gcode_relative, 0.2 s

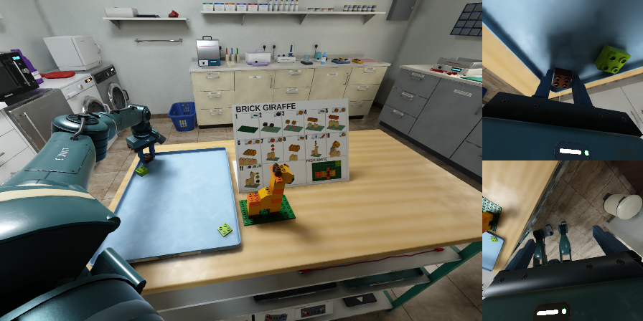R 422 -201 315, 0 0 -100, 0 -100 0, 110. L 434 728 24, 0 22 -98, -100 1 0, 36. Base. Camera 103 47 484, 68 43 -59, 54 -84 0

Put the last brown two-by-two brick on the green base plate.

T2 G91 G1 X0.0 Y0.0 Z0.0 A0.0 B0.0 C0.0 S0.0
